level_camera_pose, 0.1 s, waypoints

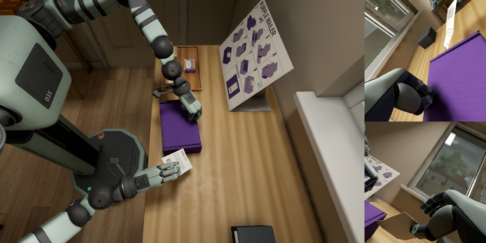R -36 551 140, 67 61 42, 67 -74 0, 35, tips 13 16 105, 17 63 105, 3 63 105, -11 64 102. L 35 611 344, 10 99 -11, -65 15 74, 0, tips 11 -35 101, 19 -39 104, 3 -40 104, -11 -42 102. Base. Camera 1476, 0 88 48, 100 0 0
R491638285567561542567426500035t500500500i500500500m500500500r500500500 L509653336510599489435515574000t500500500i500500500m500500500r500500500 B500500500

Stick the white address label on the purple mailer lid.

R491638285568560542566425499035 L503654335504600492444509582000t499500500i501498501m499496503 B499500500
